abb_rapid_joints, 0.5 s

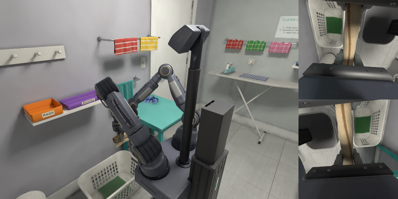R joints -22 44 7 104 -32 47 -36, 414 -20 83, -1 0 -100, 100 -2 -1, 28. L joints -10 38 10 110 -37 45 -44, 417 98 82, 0 0 -100, -100 2 0, 30. Torso joints 442. Base. Camera -377 664 796, 62 -67 -40, -73 -68 1
T_ROB_R: MoveAbsJ [-22.1,44.0,7.4,104.4,-32.1,46.6,-35.6], vmax, fine, tool0;
T_ROB_R: g_MoveTo 28.1;
T_ROB_L: MoveAbsJ [-9.6,37.8,9.9,110.2,-36.6,45.1,-44.4], vmax, fine, tool0;
T_ROB_L: g_MoveTo 29.7;
Set_torso [442.3];
Set_base [0.0,0.0,0.0];

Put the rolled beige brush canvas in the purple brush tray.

T_ROB_R: MoveAbsJ [-22.1,44.0,7.4,104.4,-32.2,46.7,-35.7], vmax, fine, tool0;
T_ROB_R: g_MoveTo 24.4;
T_ROB_L: MoveAbsJ [-9.6,37.8,10.0,110.2,-36.6,45.2,-44.5], vmax, fine, tool0;
T_ROB_L: g_MoveTo 26.2;
Set_base [1.0,14.3,0.0];
